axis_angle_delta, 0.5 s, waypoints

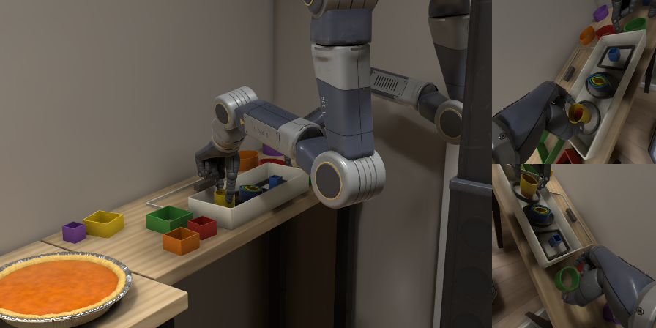R 401 -222 41, 0 0 -100, 84 54 0, 39, tips 15 9 124, 15 84 125, 6 44 74, -10 41 66, -21 39 59. L 420 66 54, 0 0 -100, -84 54 0, 24, tips 15 -20 124, 15 -72 126, 6 -45 62, -10 -42 56, -22 -42 51. Base. Camera -519 1290 611, 56 -77 -31, -81 -58 -1

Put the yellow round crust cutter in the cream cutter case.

right position: 0.0 0.0 -1.1; rotation: -0.94 -0.05 -0.33 0.1; gripper: 3.9; thumb: 0.0 0.0 0.0; index: 0.0 0.0 0.0; middle: 0.0 0.0 -0.1; ring: 0.0 0.0 0.0; little: 0.0 0.0 0.0
left position: -0.1 0.0 -1.8; gripper: 0.8; thumb: 0.1 -1.2 -0.2; index: 0.1 1.1 -0.2; middle: 0.0 0.0 0.0; ring: 0.0 0.1 0.1; little: 0.1 0.0 0.0
base: 0.0 0.0 0.0
